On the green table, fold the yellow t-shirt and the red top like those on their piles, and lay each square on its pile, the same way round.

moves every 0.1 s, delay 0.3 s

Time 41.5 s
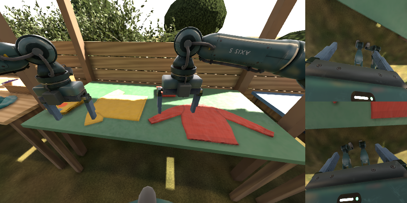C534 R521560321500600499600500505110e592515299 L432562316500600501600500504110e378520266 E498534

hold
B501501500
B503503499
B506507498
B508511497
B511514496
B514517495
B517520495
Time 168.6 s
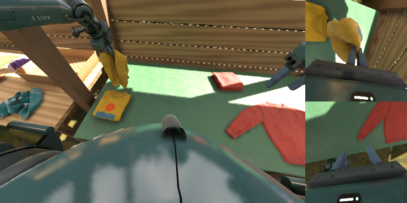C554 R604562309500600500599500486060e633532244 L446572385509588547518452586007e394516301 E509554

L501513504
L500514503
L500512501
L499507497501500500500
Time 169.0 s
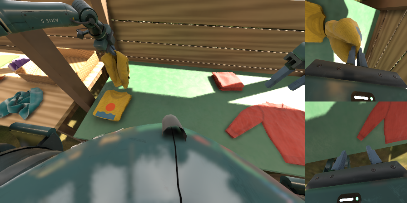C554 R604562309500600500599500486060e633532244 L446576387509588547518452586007e396517303 E509554

L499502492
L498500490
L498500489
L498501489501500500500
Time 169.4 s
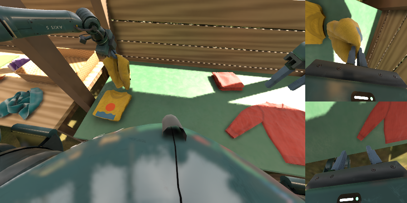C554 R604562309500600500599500486060e633532244 L446580386509587548518452586007e395519302 E509554

L497501489
L497502488
L497502487500500499500
L497502487501500499500
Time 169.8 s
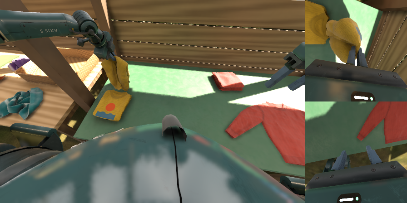C554 R604562309500600500599500486060e633532244 L445580381509587549518450585007e391519299 E509554

L497503486e492499491
L497503485501500500500
L497503485
L496504485501500500500
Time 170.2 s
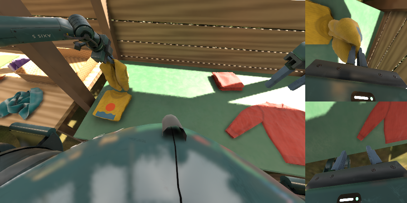C554 R604562309500600500599500486060e633532244 L444581375510586550517449585007e387519295 E509554

L497504484
L497505483501500500500
L496506482501500500500
L496508482501500500500
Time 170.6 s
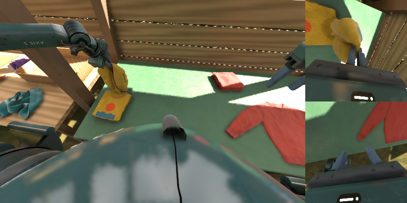C554 R604562309500600500599500486060e633532244 L442583368510585551517448584007e383521291 E509554

L496509482501500500500
L496510482501500499500
L496510482501500499500
L496511483502500500500
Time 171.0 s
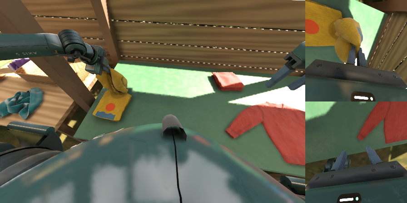C554 R604562309500600500599500486060e633532244 L441586361510584553517446583007e379524285 E509554

L496511484
L497512484501500500500
L497512484501500499500
L497511485
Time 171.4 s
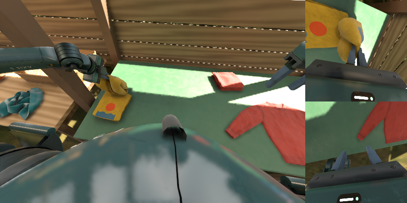C554 R604562309500600500599500486060e633532244 L439591352511583555517444581007e375528280 E509554

L497511487501500500500
L498511488
Re501500500 L498511488501500500500e495511489
L498510488
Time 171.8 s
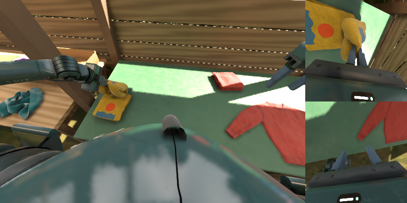C554 R604562309500600500599500486060e633532244 L438596346511582556516443580007e372531275 E509554

L497510489501500499500
L498510490
L498510491501500500500
L499509492
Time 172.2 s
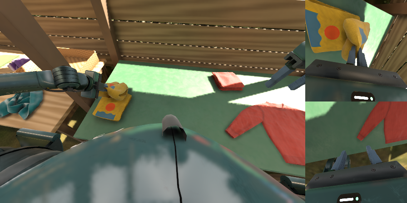C554 R604562309500600500599500486060e633532244 L437601341512581558516441579007e371535270 E509554

L499509492
L498509492501500500500
L498508493
L498508494
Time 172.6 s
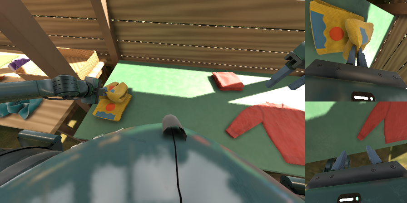C554 R604562309500600500599500486060e633532244 L436604338512581558516441579007e370536268 E509554

L499507494
L500504496
hold
hold
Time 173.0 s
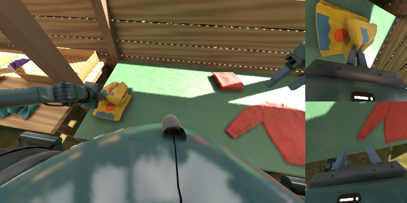C554 R604562309500600500599500486060e633532244 L435608335512580559516440578007e369537266 E509554

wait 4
L500501500501500499500e499504497
hold
L500500500500500500500
hold
hold
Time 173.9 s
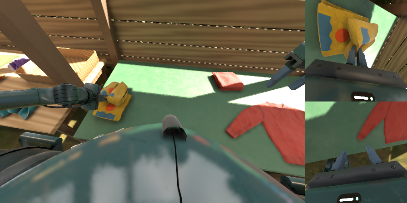C554 R604561309500600500599500486060e633531244 L435608335512579560516439578007e369537265 E509554

hold
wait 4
L501500500500500499500
hold
hold
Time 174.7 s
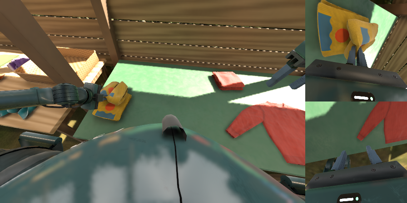C554 R604561309500600500599500486060e633531244 L435607335512580559516439578007e369537266 E509554

L499500499
hold
Le501500499
hold
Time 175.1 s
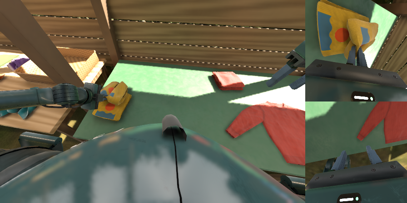C554 R604561309500600500599500486060e633531244 L436607335513579559515439578007e369537265 E509554

hold
L500500500500499500500
hold
L500500500e499533482
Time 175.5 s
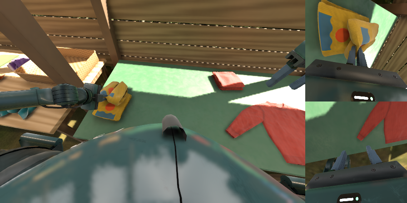C554 R604561309500600500599500486060e633531244 L435608335513579559515439578007e369537265 E509554

Le499537480
L496501499e499540476
Le500546471
Le499550464
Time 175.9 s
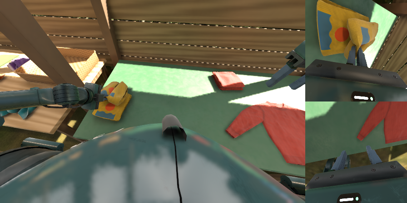C554 R604562309500600500599500486060e633532244 L438607335514579559517439578007e369539266 E509554

Le501554459
Le503560453
Le507566447
L469503497e511567445
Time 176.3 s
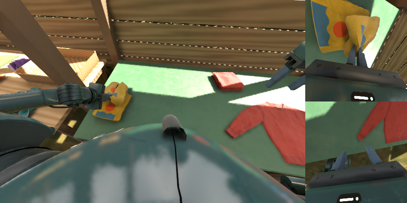C554 R604562309500600500599500486060e633532244 L442608335516579559520439577007e370547266 E509554

L466505494e510554447
L469508492
L482508491
L496506494
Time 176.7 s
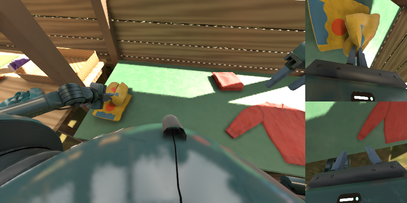C554 R604562309500600500599500486060e633532244 L439608335515579559518439577007e373565255 E509554

L499507494
L498508492
L498509490
L498510490
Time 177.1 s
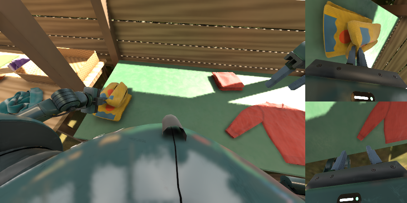C554 R604562309500600500599500486060e633532244 L434611332512579559516439578007e373567247 E509554

L498512490
L498512490
L498512490e504507483
L498511490e505508484
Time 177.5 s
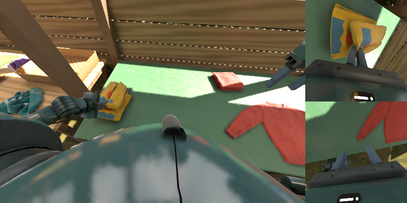C554 R604562309500600500599500486060e633532244 L434616328512579560516439578007e374568242 E509554

L498510491499500500500e503504488
L499510492498500500500
L498509493
L498509493499500500500
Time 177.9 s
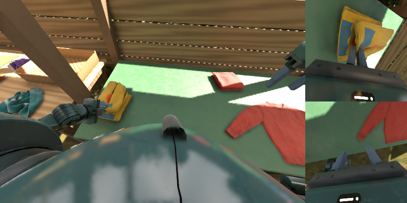C554 R604562309500600500599500486060e633532244 L433621323512580559516440578007e375570236 E509554

L499508494
L499506495499500500500
L499504497
hold
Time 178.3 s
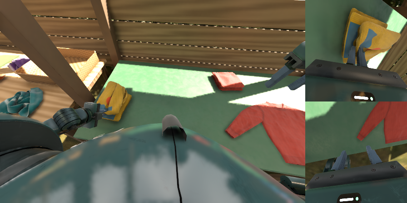C554 R604562309500600500599500486060e633532244 L432625321512581558516441579007e376571233 E509554

hold
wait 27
L500500498499500501500
L500500496497500501500
L500500495496500501500
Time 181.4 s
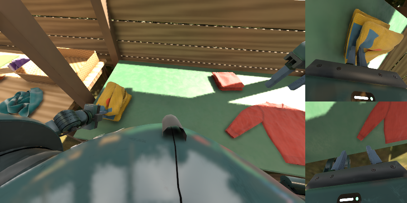C554 R604562309500600500599500486060e633532244 L432626320512581557516441579007e376570232 E509554

L499501494496500501500
L499501494497500501500
L499500495497500501506
L499500497
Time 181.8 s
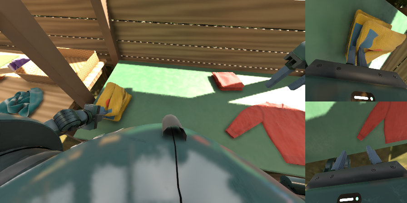C554 R604562309500600500599500486060e633532244 L432626318511584553517445582007e375569234 E509554

L500500498499500500509
hold
L500499499500500500505
L499499499
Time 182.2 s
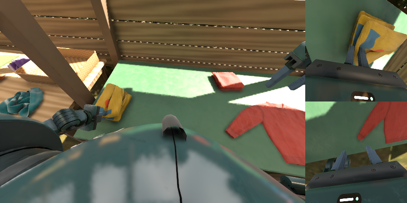C554 R604562309500600500599500486060e633532244 L432626316510585551517448584019e375568234 E509554

L499499499500500500506
L500499499
L500499499500500500506
hold
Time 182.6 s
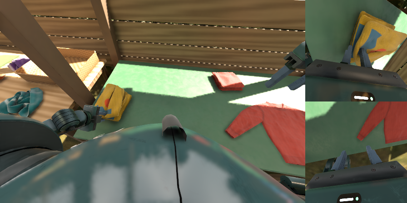C554 R604562309500600500599500486060e633532244 L431626316510586551517448584031e374568234 E509554

L500499498
L499495495498500500500
L499490493496500501500
L499488493495500501500
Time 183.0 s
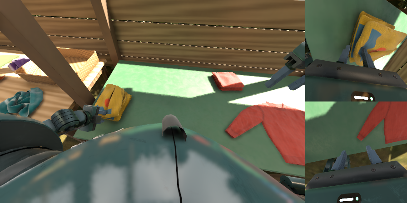C554 R604562309500600500599500486060e633532244 L431625315510585551517448584037e374567233 E509554

L499488494495500501503
L499487496495501501500
L500485498494503502500
L500484500493504502496
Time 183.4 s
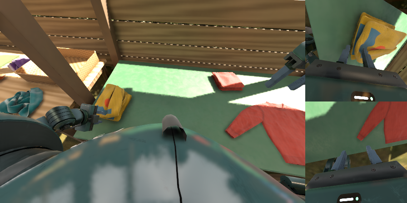C554 R604562309500600500599500486060e633532244 L431621312509589545518454587038e372563235 E509554

L500483501493505502493
L500482502493506502500
L500481503493507502497
L500483503492507502500
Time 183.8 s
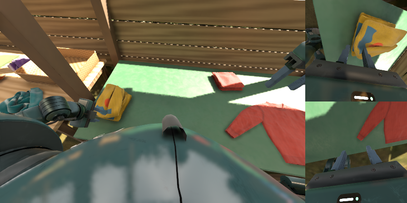C554 R604562309500600500599500486060e633532244 L431614312509593536524463590033e370557242 E509554

L501485503492508502500
L500487505494509503500
L501489505495510503495
L501490506496511503500
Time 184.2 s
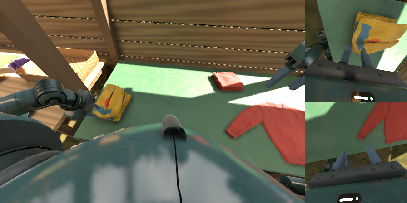C554 R604562309500600500599500486060e633532244 L431606313509597523535475590030e368548252 E509554

L502491507496512503500
L502492508496511503500
L502492508496510503496
L503493509497510502500e508478518
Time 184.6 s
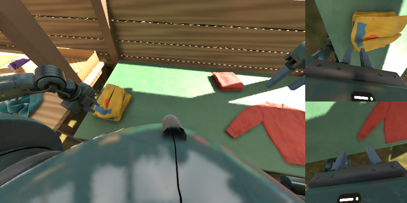C554 R604562309500600500599500486060e633532244 L432602315507599515551483584025e369534263 E509554

L503494509497510502500e509481517
L502495509497509502500
L502496509497508502497
L502497509497508502500
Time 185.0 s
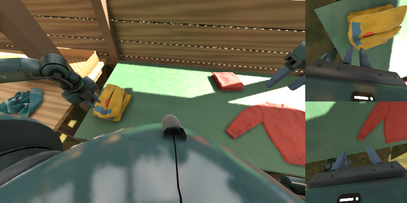C554 R604562309500600500599500486060e633532244 L433599319505600509564490576021e372522271 E509554

L502497508497507502500
L502498508498507502500
L502499508498506502497
L502500507498505502500
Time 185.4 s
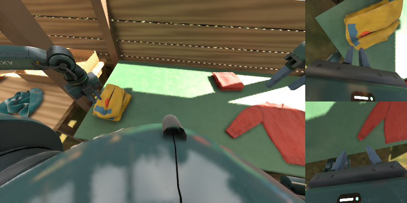C554 R604562309500600500599500486060e633532244 L434597323502600503574497567018e377515278 E509554

L502499506498505501500
L501499504
L500500501500501500500
hold
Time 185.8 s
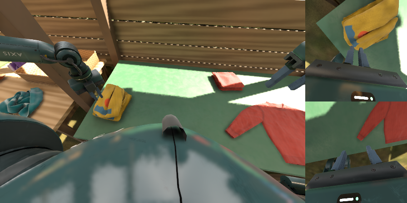C554 R604562309500600500599500486060e633532244 L435597326500600500579500561015e381512283 E509554

hold
L500500502500503500500
L499500504500505500500
L499501504500506500500
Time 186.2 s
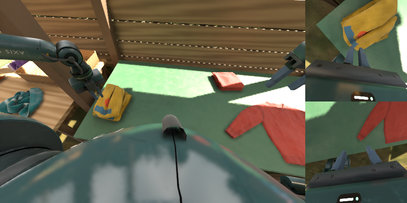C554 R604562309500600500599500486060e633532244 L435597326500600500580500560015e381511283 E509554

L499501504500507500497
L499501505500508500500
L500502505500508500500
L500503505500509500500
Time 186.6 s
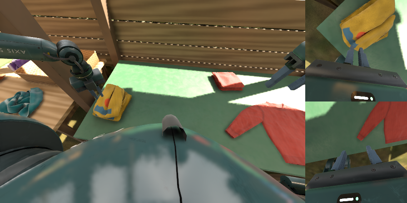C554 R604562309500600500599500486060e633532244 L435597328500600500585500553012e382511284 E509554

L499503506500510500500
L499504507500510500500
L500505507500511500497
L500507507500512500500
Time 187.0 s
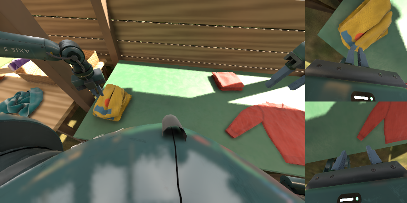C554 R604562309500600500599500486060e633532244 L434598330500600500591500541012e383511286 E509554

L499508508500512500500
L500508509501512500500
L500509509501513500500
L500510508500513500500
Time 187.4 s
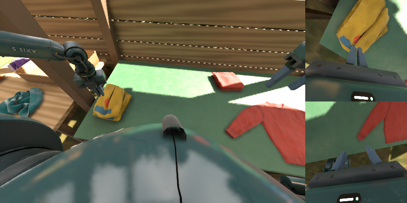C554 R604562309500600500599500486060e633532244 L434601333500600499597501525007e385512289 E509554

L501511508500513499493e509498510
L501511508500513499500e510497510
L500511509501512500500e510499510
L500513508500510500500e509501510
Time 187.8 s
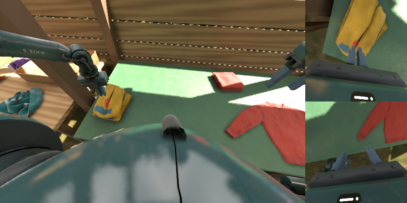C554 R604562309500600500599500486060e633532244 L435606337500600500600500505004e388512293 E509554

L501515508500508500500e509504511
L501518507500506500500e508508511
L501520507501504500500e508509511
L501520506501503500500e507510510
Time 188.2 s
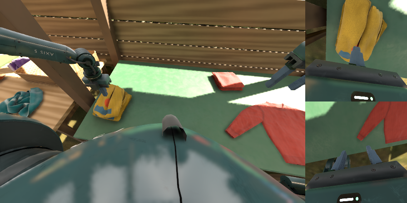C554 R604562309500600500599500486060e633532244 L435611341500600500599500489000e392513298 E509554

L501519505500503500500
L501517503
L501515502e510503509
L501514501e515497511
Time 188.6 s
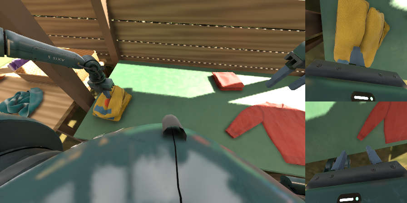C554 R604562309500600500599500486060e633532244 L436621344500600500599500483000e395517302 E509554

L500512502e517495511
L500507501
hold
L500501500
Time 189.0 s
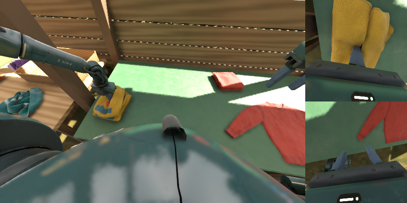C554 R604562309500600500599500486060e633532244 L436626344500600500599500483000e401517307 E509554

hold
hold
hold
hold
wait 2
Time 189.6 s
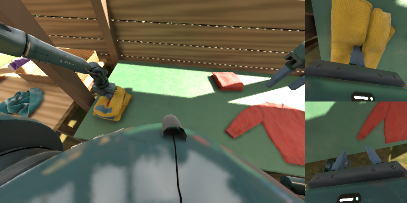C554 R604562309500600500599500486060e633532244 L436627344500600500599500483000e401517307 E509554

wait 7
L500501501500501500511
L500501501501501501522
hold
L501501501500500500500
hold
L500501500500500500511
hold
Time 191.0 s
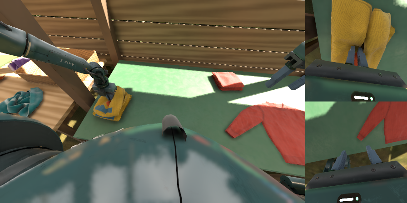C554 R604562309500600500599500486060e633532244 L436627345499600501598501482019e402516307 E509554

L501500501
hold
L500501500500500500512
L500501500
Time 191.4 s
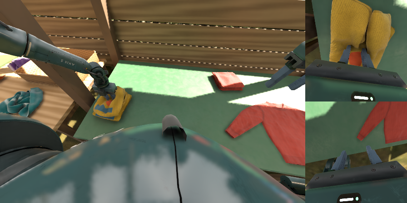C554 R604562309500600500599500486060e633532244 L436627345500600501598501482032e402516307 E509554

hold
L501501501
L501501501500500500511
hold
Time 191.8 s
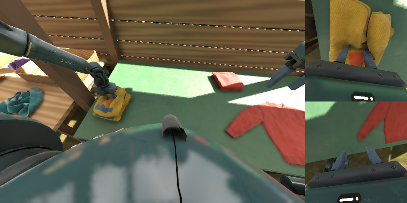C554 R604562309500600500599500486060e633532244 L436627345500600501598501482044e402516307 E509554

L500500501e504498502
hold
L500500501500500500511
hold
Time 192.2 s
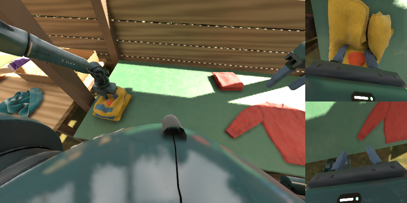C554 R604562309500600500599500486060e633532244 L437627345500600500598501482055e403516308 E509554

L501501500
hold
L500500500500500500511
L500500501
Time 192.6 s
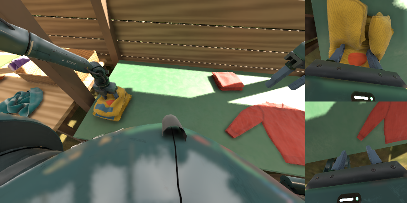C554 R604562309500600500599500486060e633532244 L437627345499600500598501482066e403516308 E509554

hold
hold
L500500500500500500512
L501500501
